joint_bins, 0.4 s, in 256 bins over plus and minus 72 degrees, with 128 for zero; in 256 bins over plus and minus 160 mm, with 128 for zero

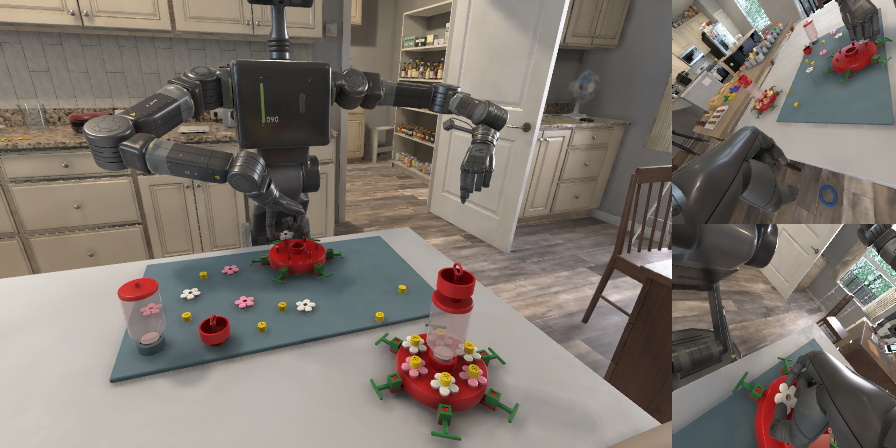R joints 68 40 -90 108 99 -58 -57, 323 -58 63, 0 0 -100, -42 91 0, 14, tips 17 26 106, 17 66 107, 6 44 67, -10 41 60, -21 40 54. L joints 36 85 -41 100 108 -55 -40, 412 413 164, 0 -1 -100, -70 71 -1, 16, tips 15 -25 125, 15 -69 125, 6 -43 74, -10 -41 65, -22 -39 60. Torso joints 331. Base. Camera 1160 -195 462, -87 29 -39, 31 95 2

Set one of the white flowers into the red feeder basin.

128 128 128 127 129 126 124 30 128 128 128 128 128 128 128 128 128 128 128 128 128 128 128 128 128 128 128 128 128 128 43 128 128 128 128 128 128 128 128 128 128 128 128 128 128 128 128 128 128 128
